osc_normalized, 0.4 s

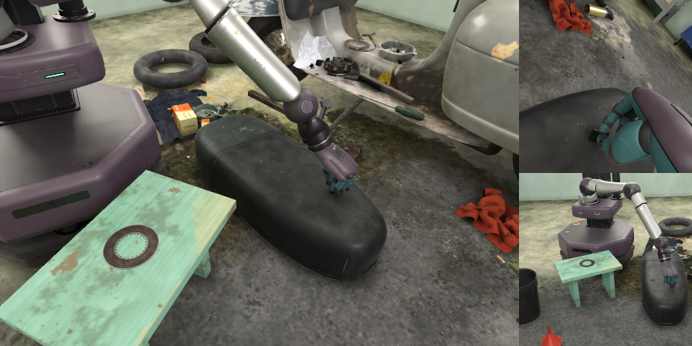R 430 606 152, -1 0 -100, 82 57 -1, 0, tips 13 40 122, 17 53 123, 6 44 67, -10 41 59, -22 40 53. Camera 855 157 717, -66 36 -66, 46 89 2

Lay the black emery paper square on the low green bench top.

[0.003, -0.004, 0.005, 0.000, 0.000, -0.001, 1.00, 0.007, 0.054, -0.020, 0.013, -0.048, -0.020, 0.000, 0.001, 0.011, 0.001, -0.001, 0.017, 0.003, 0.000, 0.009]
